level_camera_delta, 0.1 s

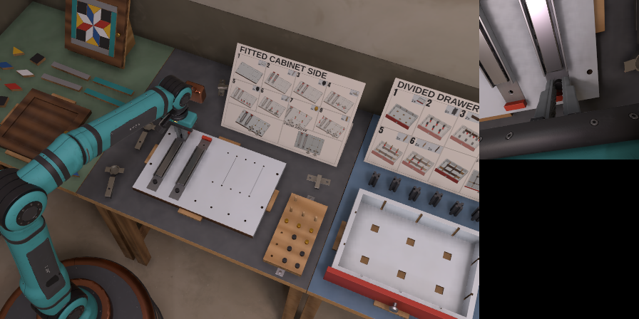R -204 1389 943, 0 100 0, -92 0 40, 11. Camera 1425, -1 85 52, 100 1 0

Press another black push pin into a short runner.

R500508500500500500489
